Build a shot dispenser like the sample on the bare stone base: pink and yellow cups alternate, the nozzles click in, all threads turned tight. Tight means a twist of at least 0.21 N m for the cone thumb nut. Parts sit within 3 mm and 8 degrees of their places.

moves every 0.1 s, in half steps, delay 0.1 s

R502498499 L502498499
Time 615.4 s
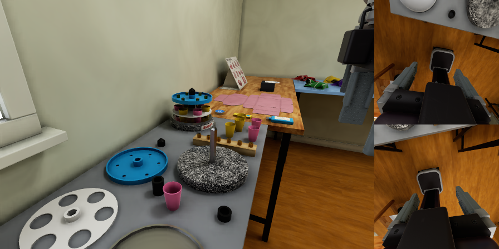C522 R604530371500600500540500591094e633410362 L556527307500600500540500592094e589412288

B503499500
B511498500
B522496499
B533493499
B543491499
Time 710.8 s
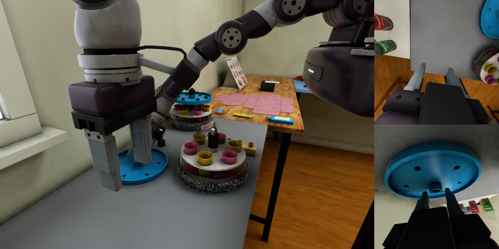C522 R456586384459577451577500436043e533497406 L479542309500600500543500590055e511423309

R503504500
hold
R504498502500500500460
R504498502500500500460
R503498500500500500460
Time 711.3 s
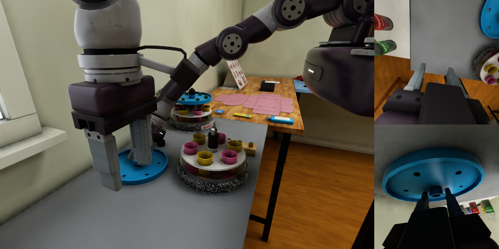C522 R456587385459577451577500436031e533498406 L479542309500600500543500590055e511423309

hold
hold
hold
R509472499
R516444499
R523416498
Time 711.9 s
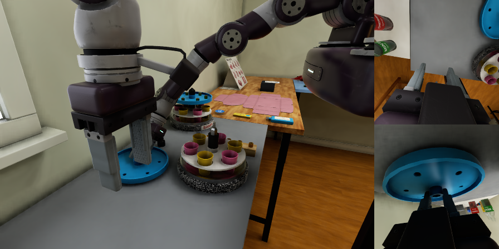C522 R458582384459577451576500435031e532490406 L478542309500600500543500590055e511423309

R532400497
R537390496
R539392497
R544394496
R550398495
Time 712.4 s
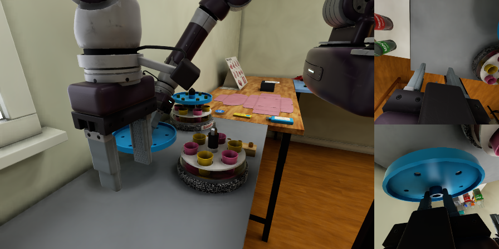C522 R467555384458577451576500435031e537459406 L479542309500600500543500590055e511423309

R563408493500500500500
R578422490
R594446488
R607470489499500498500
R611490488
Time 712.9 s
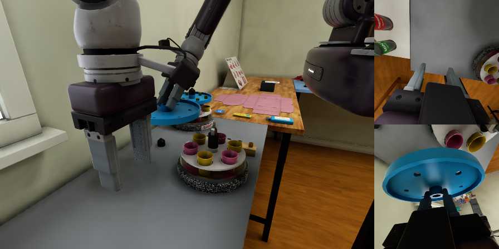C522 R489538381458577452575501434031e552437404 L479542309500600500543500590055e511423309

R611502488
R608510488
R602516490499500498500
R578522492
R550524495500500500500
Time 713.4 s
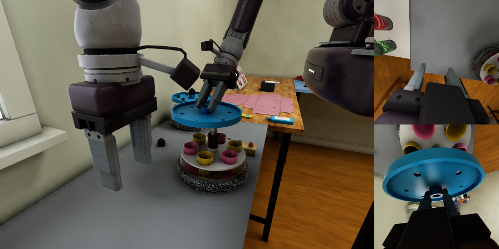C522 R514542379458577452575500434031e566434403 L479541309500600500543500590055e511423309

R525516497
hold
R503500500
hold
hold
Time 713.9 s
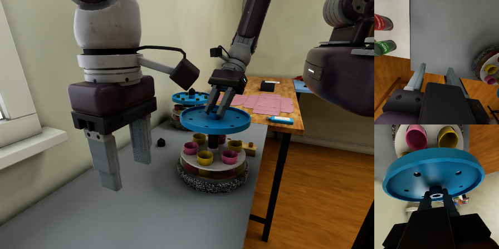C522 R517545378458577452575500434031e566436403 L479542309500600500543500590055e511423309

hold
R504514502
R502530503498498501500
R501532502
R503526500500498500500
R503522500
